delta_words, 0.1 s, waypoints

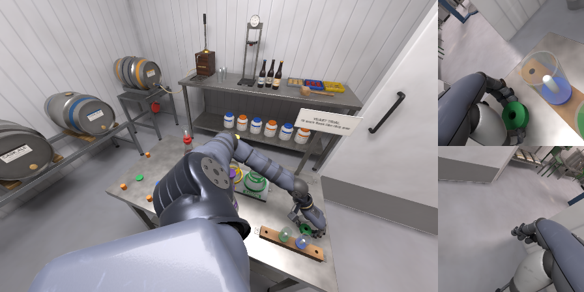R 496 352 -196, 0 100 0, 96 0 27, 96, tips 15 -12 123, 21 106 124, 4 106 125, -13 107 122, -28 104 102. L 364 664 234, 0 100 0, -82 0 57, 37, tips 15 -20 124, 24 -73 125, 6 -72 125, -10 -40 62, -21 -40 56. Head 75 41. Camera 693, 0 66 76, 100 0 0

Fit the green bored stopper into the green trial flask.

R right 0 cw 1 L left 9 up 43 away 15 tipaway 0 close 14t501488498i500507499m500507499r500500497l500500498 E499500
